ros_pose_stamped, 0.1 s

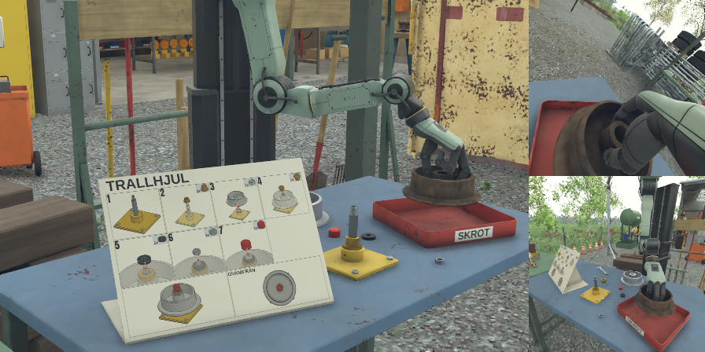R 408 427 126, 0 -1 -100, 61 79 -1, 41, tips 19 25 149, 31 85 150, 7 85 150, -13 52 68. Base. Camera 2029 -529 614, -93 27 -25, 28 96 0
pose: {position: {x: 0.4076, y: 0.4268, z: 0.1262}, orientation: {x: 0.321, y: 0.947, z: -0.004, w: 0.001}}
gripper: {position: 0.0415}
thumb: {thumb_x: 0.0194, thumb_y: 0.0246, thumb_z: 0.1486}
index: {index_x: 0.0314, index_y: 0.0851, index_z: 0.1501}
middle: {middle_x: 0.0068, middle_y: 0.0851, middle_z: 0.1499}
ring: {ring_x: -0.0135, ring_y: 0.0522, ring_z: 0.0676}
base: {forward: 0.0000, left: 0.0000, turn_left: 0.000}

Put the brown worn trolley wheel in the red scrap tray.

pose: {position: {x: 0.4060, y: 0.4286, z: 0.1160}, orientation: {x: 0.319, y: 0.948, z: 0.000, w: -0.001}}
gripper: {position: 0.0269}
thumb: {thumb_x: 0.0234, thumb_y: 0.0640, thumb_z: 0.1362}
index: {index_x: 0.0284, index_y: 0.0634, index_z: 0.1439}
middle: {middle_x: 0.0069, middle_y: 0.0668, middle_z: 0.1431}
ring: {ring_x: -0.0135, ring_y: 0.0523, ring_z: 0.0677}
